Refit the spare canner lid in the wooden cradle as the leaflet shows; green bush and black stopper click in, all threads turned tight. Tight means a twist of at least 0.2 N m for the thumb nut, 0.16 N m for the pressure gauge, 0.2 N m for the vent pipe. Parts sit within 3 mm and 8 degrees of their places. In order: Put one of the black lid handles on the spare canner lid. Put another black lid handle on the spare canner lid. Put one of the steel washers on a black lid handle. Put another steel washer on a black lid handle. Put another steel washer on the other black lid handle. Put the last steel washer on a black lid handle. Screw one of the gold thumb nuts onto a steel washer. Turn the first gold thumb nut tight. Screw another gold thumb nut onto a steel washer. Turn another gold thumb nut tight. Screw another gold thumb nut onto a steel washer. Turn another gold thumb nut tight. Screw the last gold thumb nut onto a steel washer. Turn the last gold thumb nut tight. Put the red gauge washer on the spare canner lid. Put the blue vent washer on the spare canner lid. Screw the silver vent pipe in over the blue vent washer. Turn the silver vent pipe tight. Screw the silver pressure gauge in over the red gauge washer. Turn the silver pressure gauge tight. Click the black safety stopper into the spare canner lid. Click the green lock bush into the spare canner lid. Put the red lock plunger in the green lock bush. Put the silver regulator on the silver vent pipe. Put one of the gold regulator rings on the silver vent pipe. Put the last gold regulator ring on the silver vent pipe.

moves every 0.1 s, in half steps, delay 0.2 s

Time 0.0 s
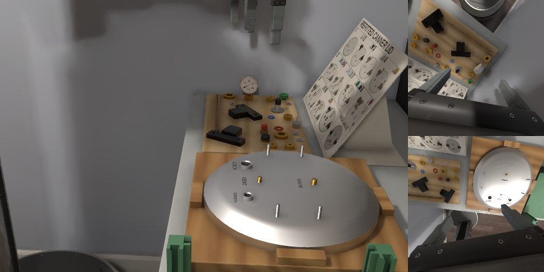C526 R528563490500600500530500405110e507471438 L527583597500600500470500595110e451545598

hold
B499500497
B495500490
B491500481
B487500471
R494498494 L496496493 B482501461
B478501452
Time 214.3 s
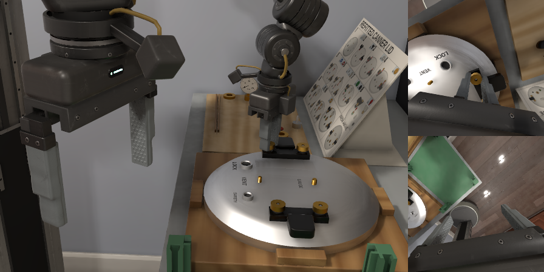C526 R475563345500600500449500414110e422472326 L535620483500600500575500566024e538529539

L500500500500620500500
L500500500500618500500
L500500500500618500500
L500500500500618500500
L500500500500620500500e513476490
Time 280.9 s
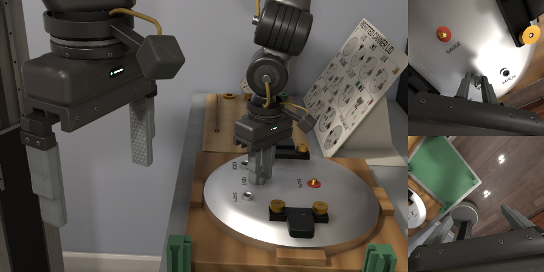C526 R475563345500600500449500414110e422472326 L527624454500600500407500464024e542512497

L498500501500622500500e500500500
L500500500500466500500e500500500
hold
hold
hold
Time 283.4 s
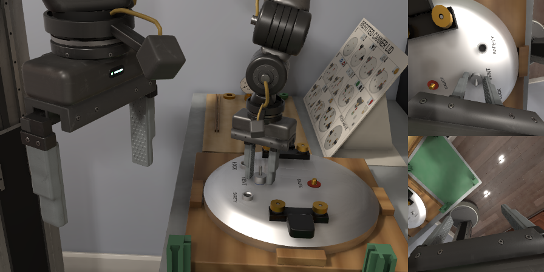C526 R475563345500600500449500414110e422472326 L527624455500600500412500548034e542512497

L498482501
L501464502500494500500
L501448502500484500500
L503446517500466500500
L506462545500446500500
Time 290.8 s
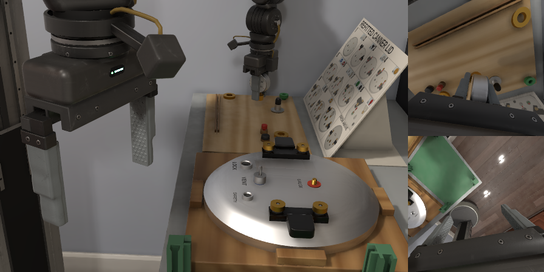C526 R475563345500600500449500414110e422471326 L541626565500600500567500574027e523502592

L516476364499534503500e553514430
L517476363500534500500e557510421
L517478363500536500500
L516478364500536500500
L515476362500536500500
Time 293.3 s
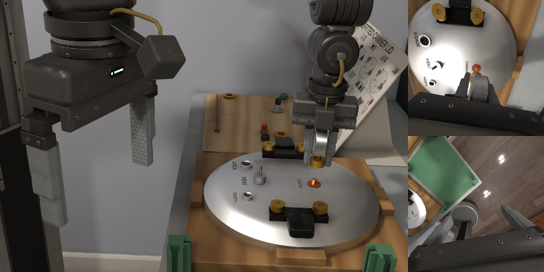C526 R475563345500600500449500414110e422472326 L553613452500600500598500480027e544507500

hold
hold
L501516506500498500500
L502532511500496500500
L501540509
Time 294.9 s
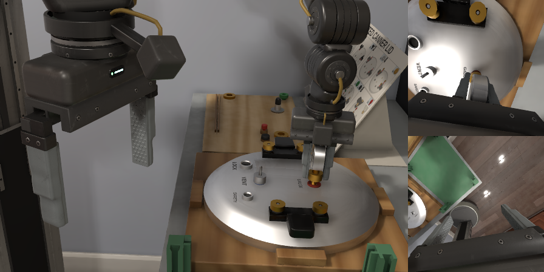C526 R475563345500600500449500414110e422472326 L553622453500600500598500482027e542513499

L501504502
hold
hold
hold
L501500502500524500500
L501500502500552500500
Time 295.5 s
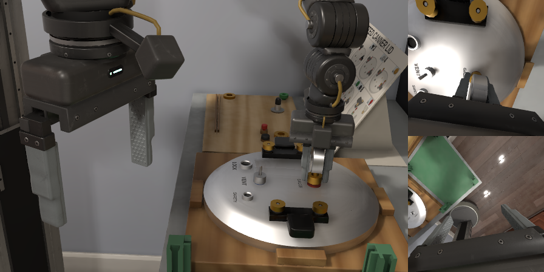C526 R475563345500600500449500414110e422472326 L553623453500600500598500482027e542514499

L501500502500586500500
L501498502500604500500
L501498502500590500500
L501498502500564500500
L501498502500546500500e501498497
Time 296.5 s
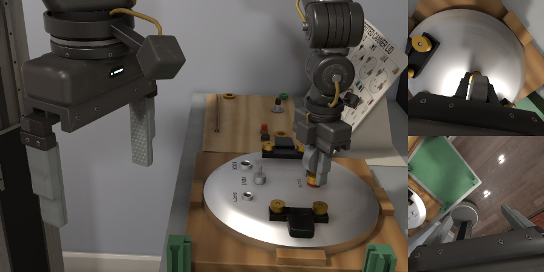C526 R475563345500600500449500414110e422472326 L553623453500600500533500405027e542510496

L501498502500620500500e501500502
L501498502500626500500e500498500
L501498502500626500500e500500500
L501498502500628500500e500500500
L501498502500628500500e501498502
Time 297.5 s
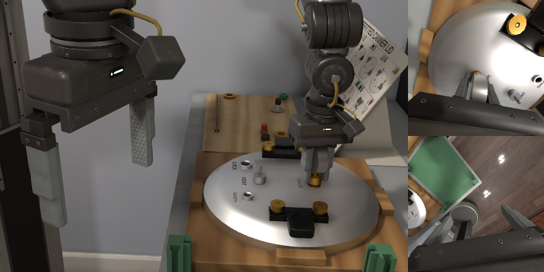C526 R475563345500600500449500414110e422472326 L553623453500600500400500492027e542510496

L501498502500542500500e500502504
L501498502500548500500
L501498502500572500500e501500502
L501498502500598500500e501500502
L501498502500598500500
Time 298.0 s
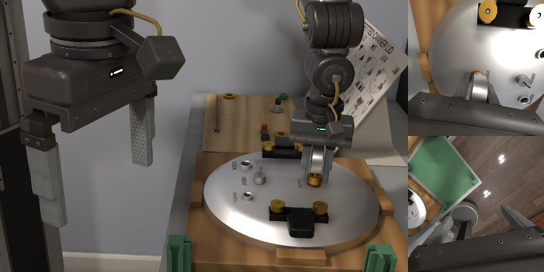C526 R475563345500600500449500414110e422472326 L553623453500600500408500539027e542510496

L501498502500578500500
L501498502500544500500
hold
hold
hold
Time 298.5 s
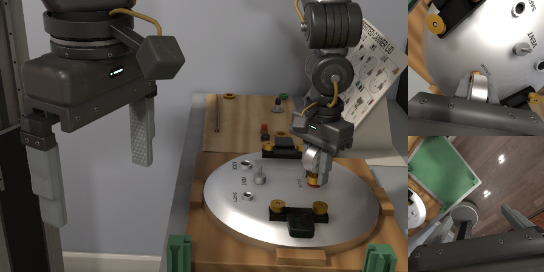C526 R475563345500600500449500414110e422472326 L553623453500600500441500581027e542508495

L501500502500500500539
hold
hold
hold
hold
hold
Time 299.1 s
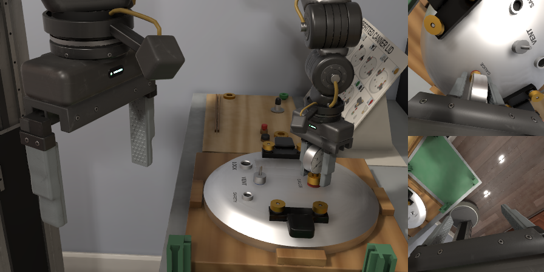C526 R475563345500600500449500414110e422472326 L554623453500600500442500581061e542508495

L497498499500488500500
L497498499500466500500
L500500500500438500500
L500502500500412500500
L500500500500394500500
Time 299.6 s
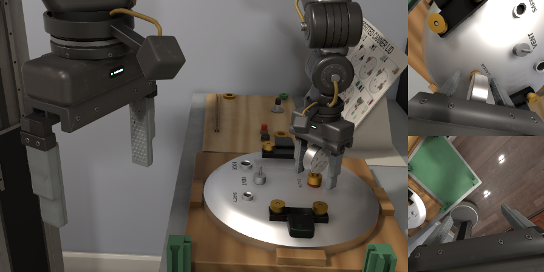C526 R475563345500600500449500414110e422472326 L553623453500600500426500567066e542510496

L500500500500386500500
L500500500500386500500
L498500501500386500500
L500498500500388500500
L500500500500388500500
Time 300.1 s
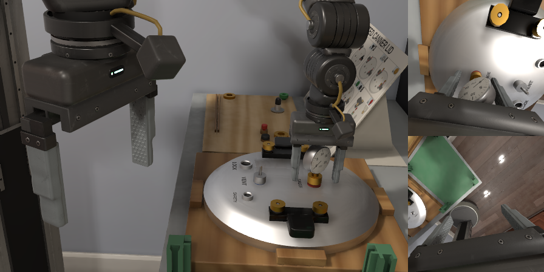C526 R475563345500600500449500414110e422472326 L553623453500600500401500488066e541517501

L501500502500386500500
L500500500500388500500
L500500500500386500500
L498500501500386500500
L500500500500386500500
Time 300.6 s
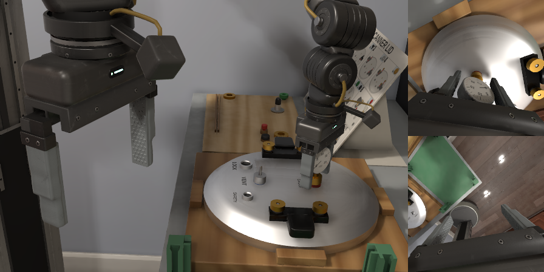C526 R475563345500600500449500414110e422472326 L553623453500600500463500407066e539523504

L500500500500386500500
L498500501500398500500
L500500500500418500500
L498500501500448500460
L500500500500476500460
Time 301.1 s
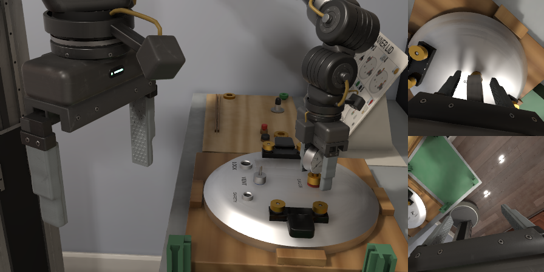C526 R475563345500600500449500414110e422472326 L553623453500600500544500410066e537529506

L500500500500494500460
L500500500500500500462
hold
hold
hold
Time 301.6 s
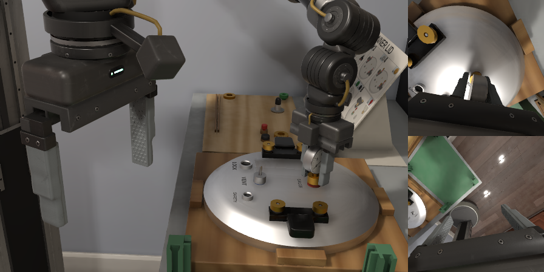C526 R475563345500600500449500414110e422472326 L553623453500600500559500419027e536530506

hold
L500500500500512500500
L500500500500532500500
L500500500502560499500
L500500500502588499500
L498500501500606500500
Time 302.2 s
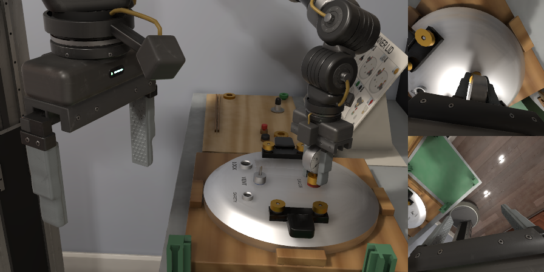C526 R475563345500600500449500414110e422472326 L553623453500600500540500409027e537528506

L498500501500612500500
L498500501500614500500
L498500501500614500500e512470486
L498500501502614499500
L498500501502614499500
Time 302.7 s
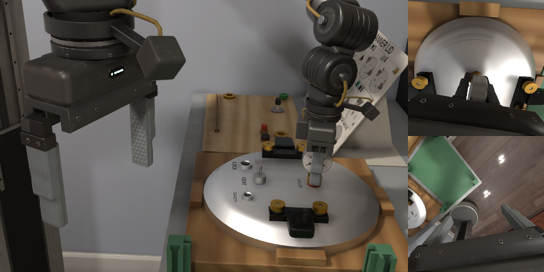C526 R475563345500600500449500414110e422472326 L553623453500600500450500414027e539522504

L498500501500616500500
L499500503500614500500
L499500503502614499500
L499500503502614499500
L501500502500614500500
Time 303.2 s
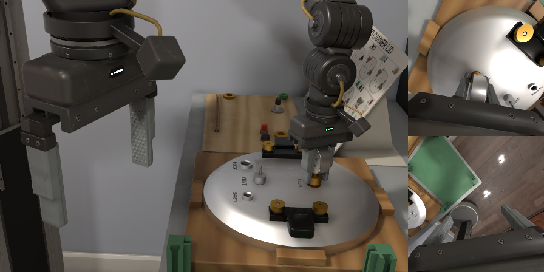C526 R475563345500600500449500414110e422472326 L553623453500600500400500494027e541516500

L501500502500614500500
L501500502500602500500
L501500502502580499500
L501500502502554499500
hold
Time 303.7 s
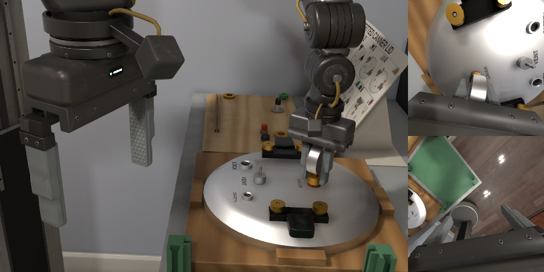C526 R475563345500600500449500414110e422472326 L553623453500600500433500574027e542510495

hold
L501500502500500500500
hold
hold
L501500502500500500539
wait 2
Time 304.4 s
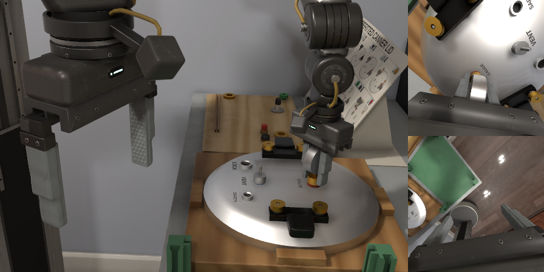C526 R475563345500600500449500414110e422472326 L553623453500600500442500581028e542509495

hold
hold
hold
L500500500500496500500
L500500500500478500500
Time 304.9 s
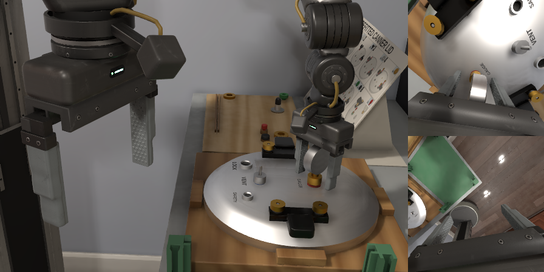C526 R475563345500600500449500414110e422472326 L553623453500600500441500581066e542509495

L500500500500454500500
L500500500500424500500
L500500500500400500500
L500500500500388500500
L500500500500388500500
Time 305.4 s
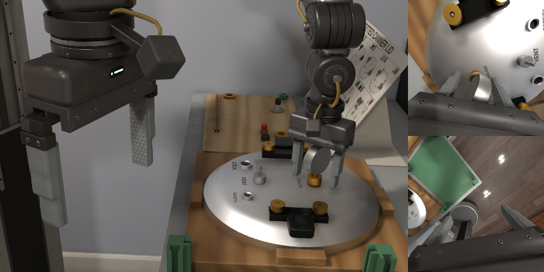C526 R475563345500600500449500414110e422472326 L553623453500600500411500545066e542512498

L498500501500388500500
L500500500502386499500
L500500500502386499500
L500500500500386500500
L501500502499386498500
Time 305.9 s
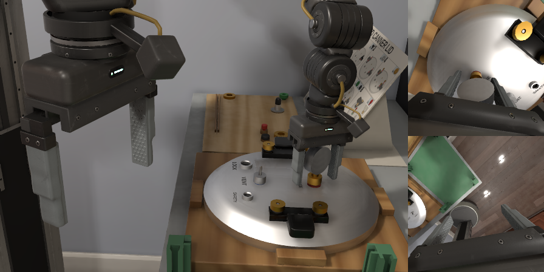C526 R475563345500600500449500414110e422472326 L553623453500600500413500451066e540519501

L501500502500386500500
L498500501500386500500
L500500500500386500500
L500500500500386500500
L500500500500388500500
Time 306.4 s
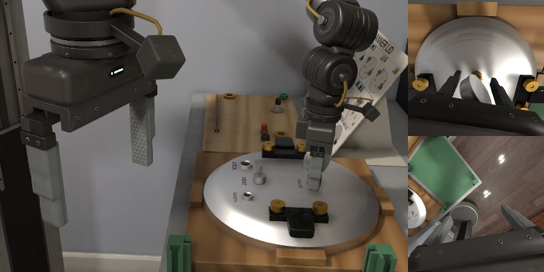C526 R475563345500600500449500414110e422472326 L554623453500600500502500400066e538526505

L498500501500410500500
L498500501500432500460
L500500500500462500460
L500500500500486500460
L500500500500498500460
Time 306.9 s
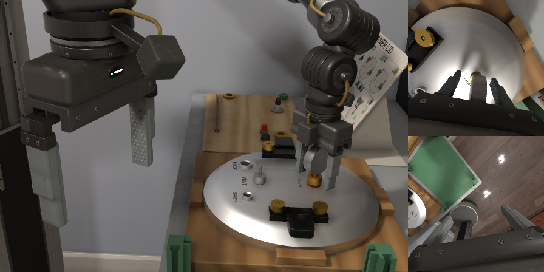C526 R475563345500600500449500414110e422472326 L553623453500600500558500419056e536530506

hold
hold
L500500500500504500500
L500500500502522499500
L500500500502546499500
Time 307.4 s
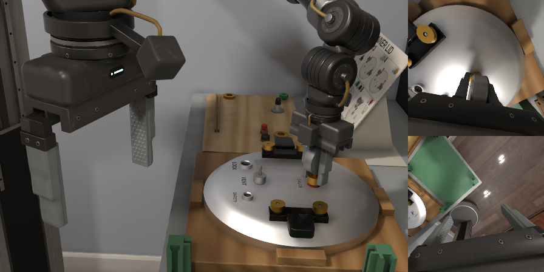C526 R475563345500600500449500414110e422472326 L553623453500600500557500418027e536530506

L500500500500576500500e511478491
L500500500500600500500
L500500500500612500500
L500500500500612500500
L500500500500614500500
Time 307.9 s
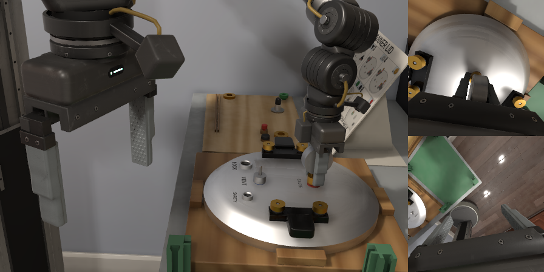C526 R475563345500600500449500414110e422472326 L553623453500600500487500401027e538525505

L500500500502616499500
L500500500502614499500
L500500500500614500500
L500500500500614500500
L500500500500614500500
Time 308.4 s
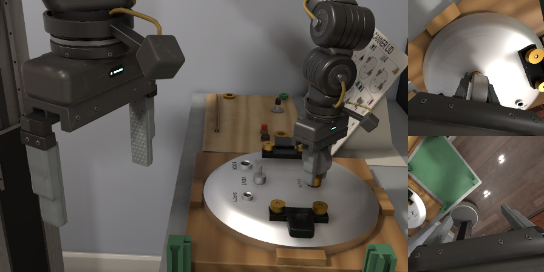C526 R475563345500600500449500414110e422472326 L553623453500600500415500448027e540519502

L500500500500612500500
L500500500500614500500
L500500500500614500500
L500500500500610500500
L500500500500592500500
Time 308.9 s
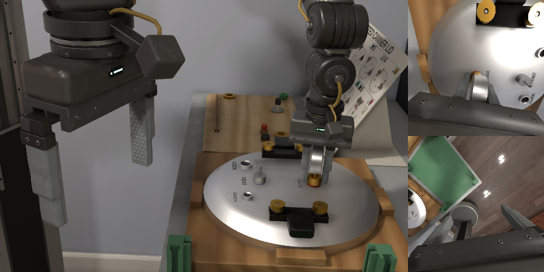C526 R475563345500600500449500414110e422472326 L553623453500600500409500542027e542513498

L500500500500568500500
L500500500500538500500
hold
hold
hold
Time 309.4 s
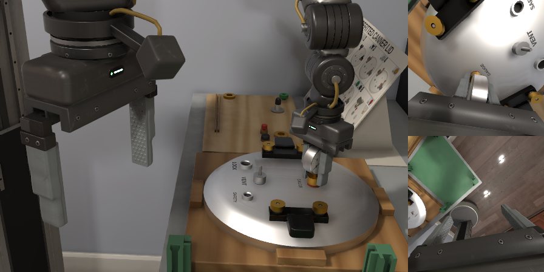C526 R475563345500600500449500414110e422472326 L553623453500600500441500581027e542509495

L500500500500500500539
hold
hold
hold
hold
hold
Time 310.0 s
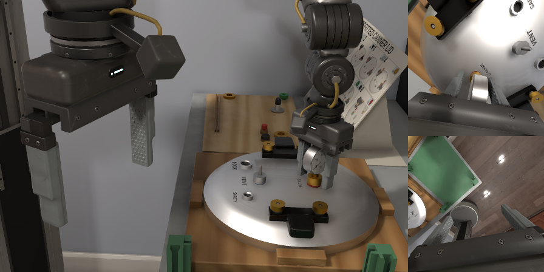C526 R475563345500600500449500414110e422472326 L553623453500600500441500581066e542509495

L500500500500488500500
L500500500500468500500
L501500502500438500500
L501498502500412500500
L501500502500394500500
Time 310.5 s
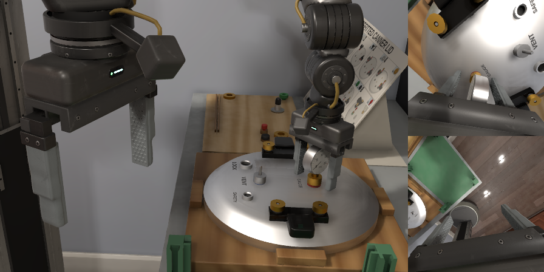C526 R475563345500600500449500414110e422472326 L553623453500600500425500567066e542511496

L500500500502388499500
L500500500502386499500
L500500500499386498500
L498500501499386498500
L498500501500386500500
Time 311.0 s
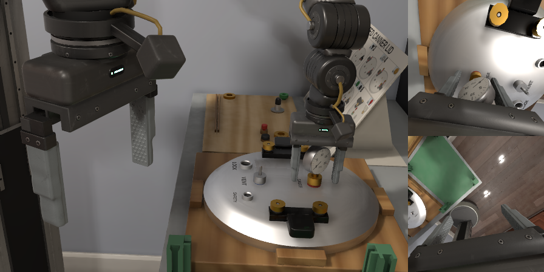C526 R475563345500600500449500414110e422472326 L553623453500600500401500488066e541517501

L500500500500388500500
L501502502500386500500
L500500500500386500500
L500500500500386500500
L500500500500386500500
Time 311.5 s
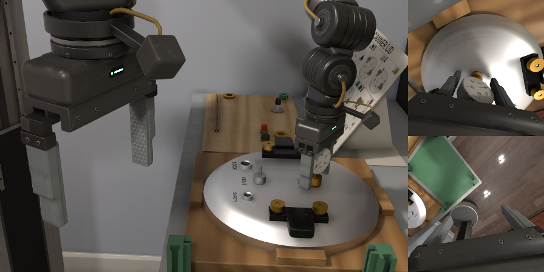C526 R475563345500600500449500414110e422472326 L553623453500600500454500411066e539524504

L500500500500386500500
L498500501500398500500
L498500501500418500500e496510505
L500500500500448500460
L501500497500474500460
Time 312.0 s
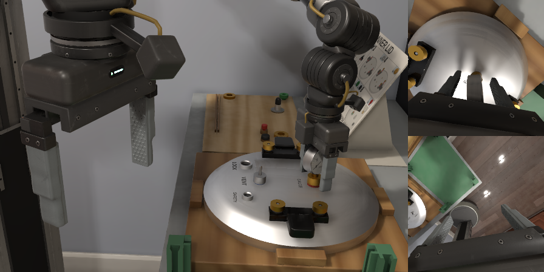C526 R475563345500600500449500414110e422472326 L553623453500600500549500413066e536529506

L499500498500492500460
L500500500500500500460
hold
hold
hold
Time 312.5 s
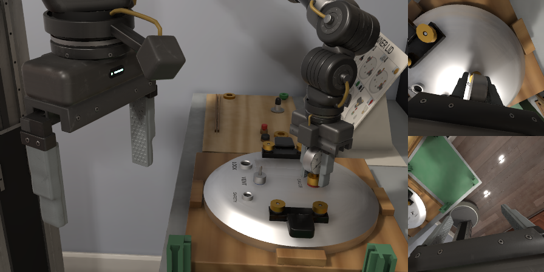C526 R475563345500600500449500414110e422472326 L553623453500600500559500419028e536529506

hold
L500500500500512500500
L500500500500532500500
L500500500500562500500
L500500500500590500500
L500500500500606500500
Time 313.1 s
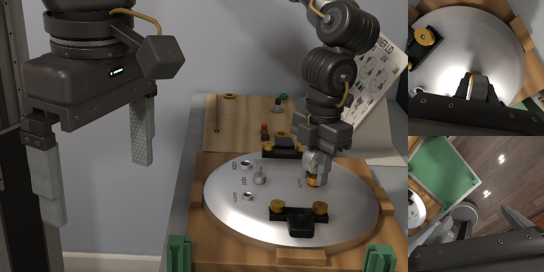C526 R475563345500600500449500414110e422472326 L553623453500600500547500412027e537528505

L500500500500612500500
L500500500500614500500
L500500500500614500500
L500500500500614500500
L500500500500614500500
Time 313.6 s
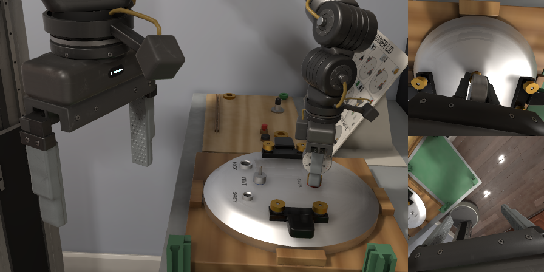C526 R475563345500600500449500414110e422472326 L553623453500600500458500409027e539523503

L500500500500614500500
L500500500500614500500
L500500500500614500500
L500500500500614500500
L500500500500616500500
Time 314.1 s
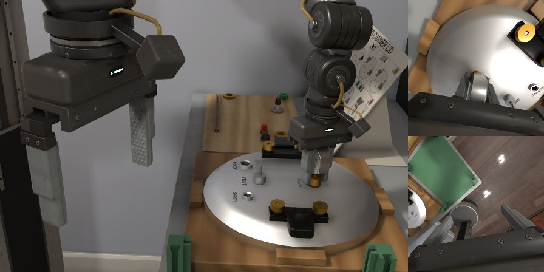C526 R475563345500600500449500414110e422472326 L553623453500600500400500493027e541516500

L500500500500614500500
L500500500500602500500
L500500500500582500500
L500500500500554500500
L500500500500526500500
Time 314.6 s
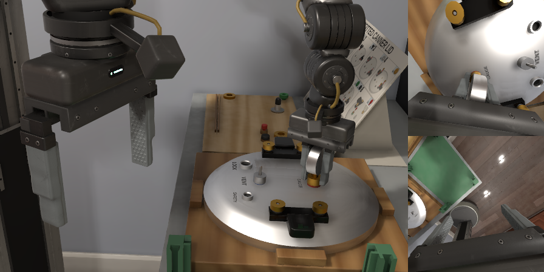C526 R475563345500600500449500414110e422472326 L553623453500600500428500570027e542510496

hold
hold
L500500500500500500539
hold
hold
